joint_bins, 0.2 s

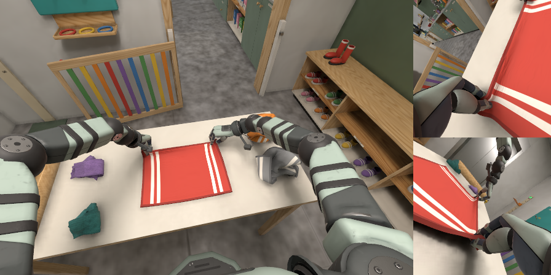R joints 73 28 68 46 5 -49 -114, 604 -126 28, 10 37 -92, 22 90 38, 0, tips 15 31 106, 18 45 106, 3 40 106, -11 39 102. L joints 96 21 47 70 31 -3 -53, 601 160 28, -19 7 -98, -92 33 20, 0, tips 13 -35 105, 17 -45 106, 4 -40 107, -11 -38 102. Torso joints 747. Base. Head -10 52. Camera 130 -13 693, 60 -11 -79, -17 -99 0

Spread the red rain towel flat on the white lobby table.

131 127 125 130 131 131 128 0 128 123 131 129 132 130 128 132 130 128 130 128 128 131 128 130 125 130 127 0 127 133 131 128 124 130 127 124 129 128 125 128 128 128 128 128 128 128
